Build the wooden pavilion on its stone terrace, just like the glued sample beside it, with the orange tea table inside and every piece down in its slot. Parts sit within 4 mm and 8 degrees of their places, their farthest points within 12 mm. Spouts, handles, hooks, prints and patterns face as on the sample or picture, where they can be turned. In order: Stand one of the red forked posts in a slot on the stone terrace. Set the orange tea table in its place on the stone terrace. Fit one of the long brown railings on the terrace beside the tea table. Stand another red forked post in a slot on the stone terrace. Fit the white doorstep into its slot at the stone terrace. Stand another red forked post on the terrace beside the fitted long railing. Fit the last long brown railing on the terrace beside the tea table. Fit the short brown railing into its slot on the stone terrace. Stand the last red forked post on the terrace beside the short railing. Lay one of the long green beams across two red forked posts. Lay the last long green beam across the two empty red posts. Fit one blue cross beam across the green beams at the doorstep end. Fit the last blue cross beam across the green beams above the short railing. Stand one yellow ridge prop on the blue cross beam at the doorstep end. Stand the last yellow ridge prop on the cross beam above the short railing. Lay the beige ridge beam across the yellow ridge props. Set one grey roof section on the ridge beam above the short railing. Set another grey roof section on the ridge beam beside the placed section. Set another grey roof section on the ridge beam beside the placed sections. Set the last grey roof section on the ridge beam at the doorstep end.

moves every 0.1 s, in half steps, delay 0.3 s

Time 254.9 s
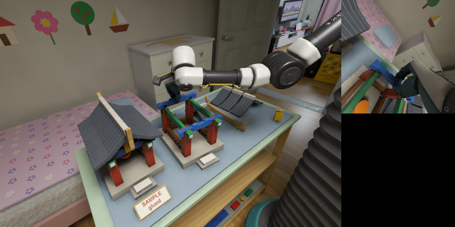C533 R501586411521597513448500585007t515535625i521557626m506557625r490543556l478542551e584549378

R501498498
R501500498500502502500
R501504498
R501506498500502500500
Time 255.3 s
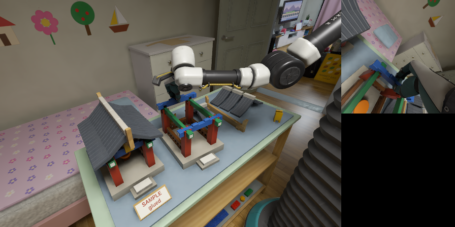C533 R501586411521597513448500586007t515535625i521557626m506557625r490543556l478542551e584548378

R503508497
R502508500t502524490
R502510500
R502508501
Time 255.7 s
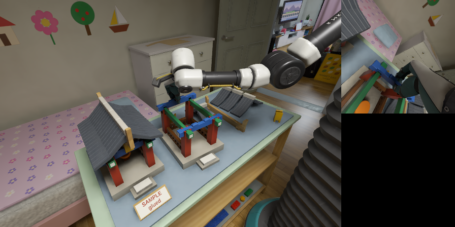C533 R501587411521597513449500586007t515535625i521557626m506557625r490543556l478542551e584548378

R502506500
R502508500
R502510500
R502514500
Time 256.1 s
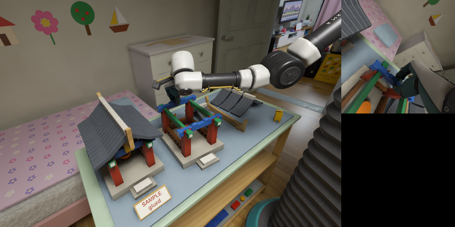C533 R501590412521597513449500586007t514535624i521557626m506557625r490543556l478542551e584548378

R502516500
R500514500500498500500
R500506502
R500504502500498500500
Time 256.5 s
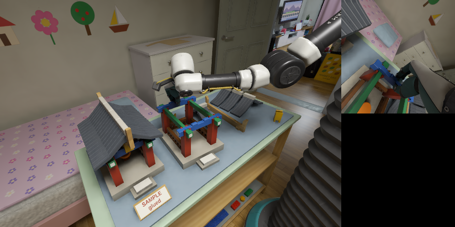C533 R501592412520597513449499586007t514535624i521557626m506557625r490543556l478542551e584548378

hold
hold
R502504500502500501500
R501502498507500504500
